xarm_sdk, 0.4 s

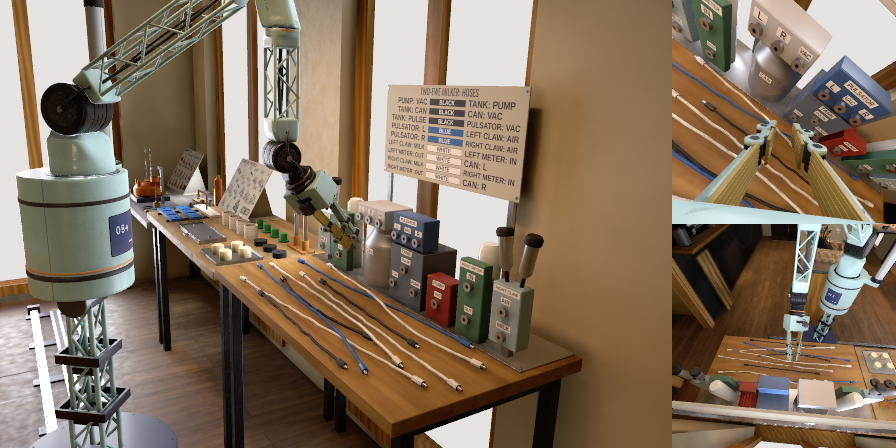R 789 104 200, 52 39 -76, 82 -46 33, 29. Base. Camera 947 -1480 639, -12 96 -24, 99 13 2
arm.set_servo_cartesian([789.4, 104.1, 200.4, 156.2, -34.1, 74.7])
arm.set_gripper_position(142)
base.move(0.0, 0.0, 0.0)

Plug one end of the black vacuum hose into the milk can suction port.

arm.set_servo_cartesian([768.3, 128.7, 178.6, 162.5, -38.1, 88.7])
base.move(-0.1, 0.0, 0.0)
